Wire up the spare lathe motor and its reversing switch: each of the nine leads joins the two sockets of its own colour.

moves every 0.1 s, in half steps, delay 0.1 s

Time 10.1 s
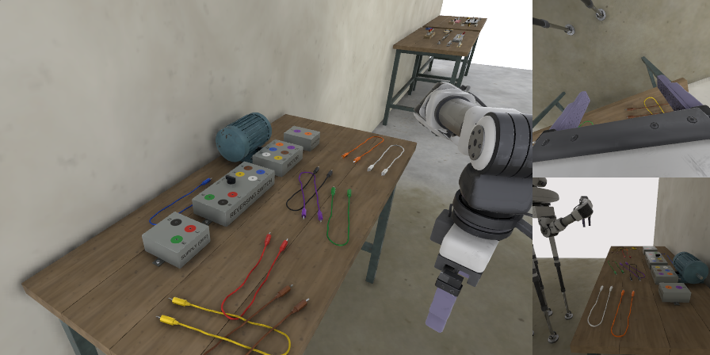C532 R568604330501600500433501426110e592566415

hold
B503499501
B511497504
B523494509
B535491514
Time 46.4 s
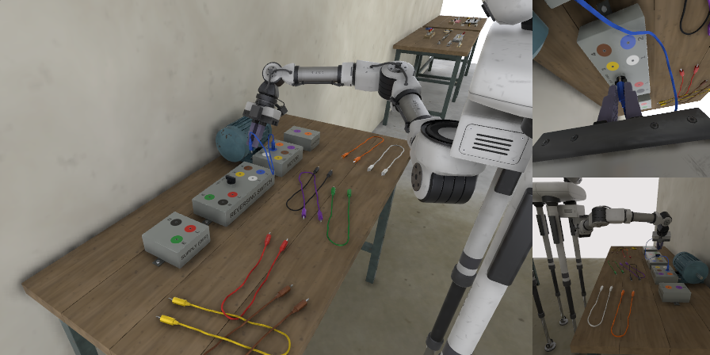C532 R492630502468586460578500438012e594574494

R528536496490520508500
R526544497496510505500
R517548497
R509544500
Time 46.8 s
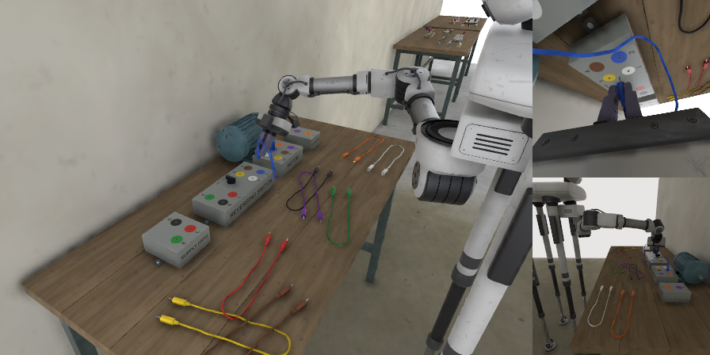C532 R498639501459582460570500429012e606578495

R504526500
R503510501
hold
hold
hold
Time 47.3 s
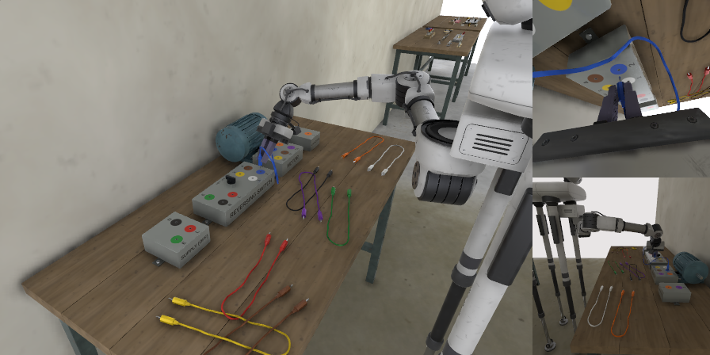C532 R499643501459582460570500429012e607581496

R500504500498500501500
R501510502497500502500
R501516502497500502500
R500516500
R500514500
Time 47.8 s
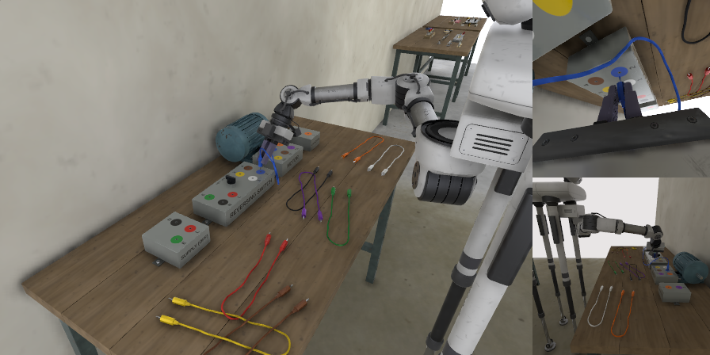C532 R499645501458581458570499429012e608583496

R500514500
R500516500
R500520500
R500528500
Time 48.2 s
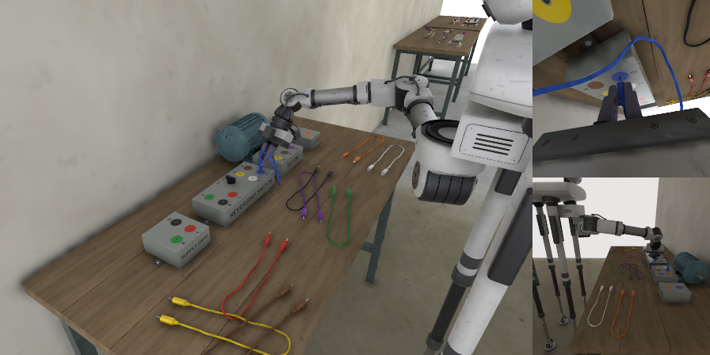C532 R499647501458580458571499429012e608584496

R500528500
R500532500
R498536501
hold
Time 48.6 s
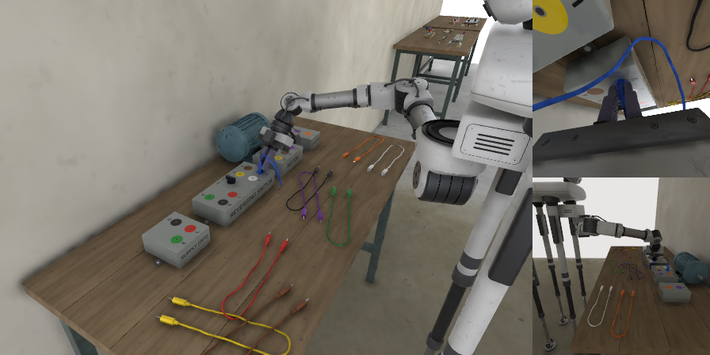C532 R499650501457580458570500429012e608586497

hold
R500522500503502496500
R500512500
R498504501
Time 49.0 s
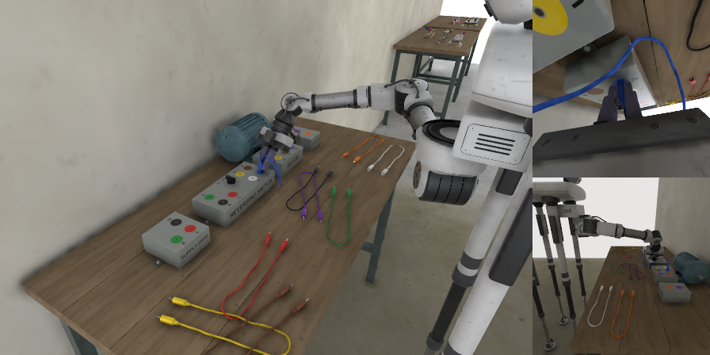C532 R499650501457579457570500429012e608587497

R498496501
hold
hold
R501496502500500500512
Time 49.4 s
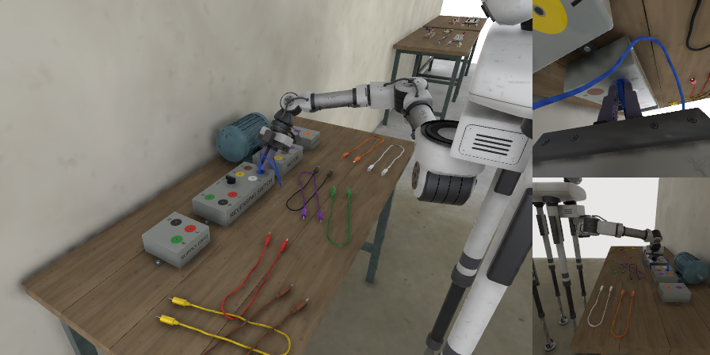C532 R499650501458580458570499429012e608585497

hold
hold
hold
R501498502
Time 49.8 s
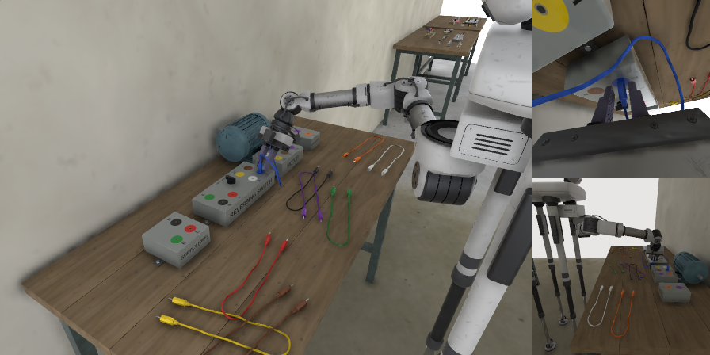C532 R499650501458580458570499429024e608585497

R508486507
R519470517
R538456531
R554448543501498502500
